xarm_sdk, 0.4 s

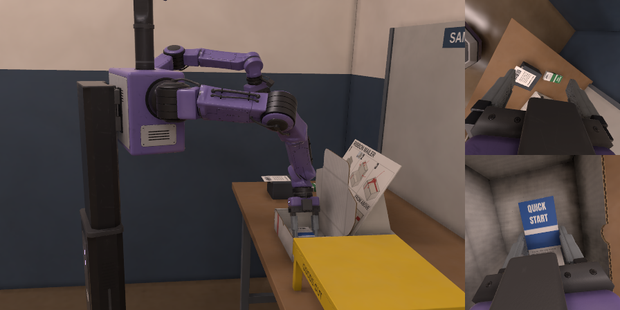R 481 -329 27, -12 -36 -93, -95 31 0, 56. L 612 249 358, 26 13 -96, 95 12 28, 94. Base. Camera -292 -1394 603, 42 88 -24, 91 -42 2
right.set_servo_cartesian([481.0, -329.2, 26.9, -179.9, -22.3, -108.4])
right.set_gripper_position(508)
left.set_servo_cartesian([612.0, 249.3, 357.9, 163.7, -5.4, 98.9])
left.set_gripper_position(850)
base.move(0.0, 0.0, 0.0)

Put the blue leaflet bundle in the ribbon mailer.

right.set_servo_cartesian([481.0, -330.0, 23.2, -179.8, -22.2, -108.4])
right.set_gripper_position(383)
left.set_servo_cartesian([612.0, 249.3, 357.7, 163.8, -5.4, 98.9])
